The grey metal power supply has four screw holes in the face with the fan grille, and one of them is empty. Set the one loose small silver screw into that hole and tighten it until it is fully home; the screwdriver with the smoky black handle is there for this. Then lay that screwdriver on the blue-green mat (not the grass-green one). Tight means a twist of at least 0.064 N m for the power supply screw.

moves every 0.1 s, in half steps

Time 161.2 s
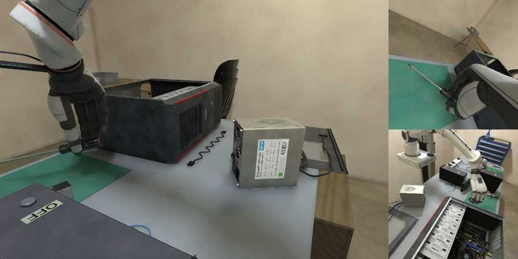C520 R426559377501600499467501594023t523545676i530590678m506590678r483588671l460588655e519462284

R484560507497518524500
R494548502t502518494m500496498
R500534498
R502516498
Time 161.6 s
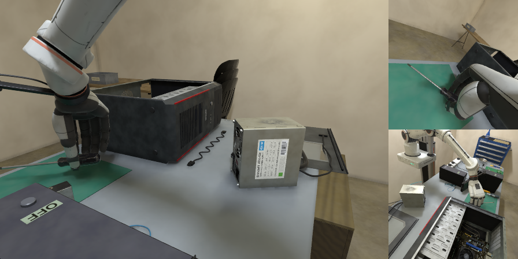C520 R424569378494600498472500596023t522545676i530590678m506590678r483588671l460588655e518467286

R502504498
R502498498500500502500
hold
hold
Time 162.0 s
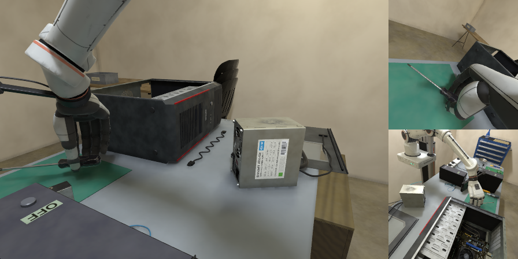C520 R425569378493600498472500596023t522545676i530590678m506590678r483588671l460588655e518467286

hold
R500502498
R502506498
R502510498
R502508500
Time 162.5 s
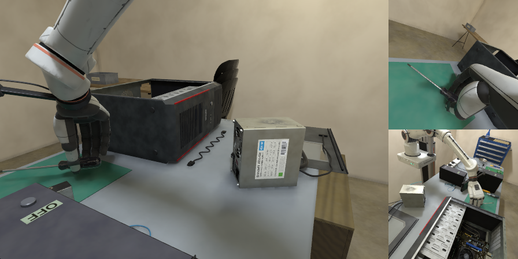C520 R424571378493600498472500596023t522545676i530590678m506590678r483588671l460588655e517468286

R502508498
R502508498
R502508498t501518495i499486496r500500501
R502506498
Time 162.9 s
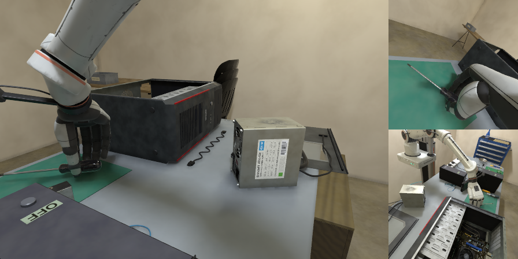C520 R424573378493600498472500596023t522545676i530590678m506590678r483588671l460588655e517469287

R502504498
Rr500498499
R502500500
R502500500
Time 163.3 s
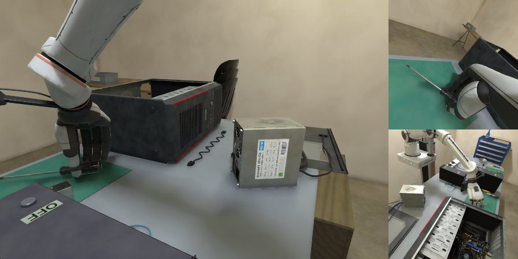C520 R424574378493600498472500596024t522545676i530590678m506590678r483588672l460588655e517470287

R502502498
R502502498
R502502498
R502502498
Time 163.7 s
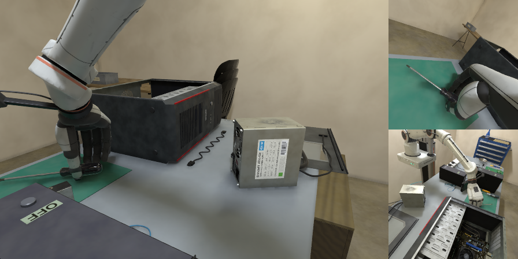C520 R425575378493600498472500596024t522545676i530590678m506590677r483588672l460588655e517471287

R500502498
R500502498
R502502500
R502502500
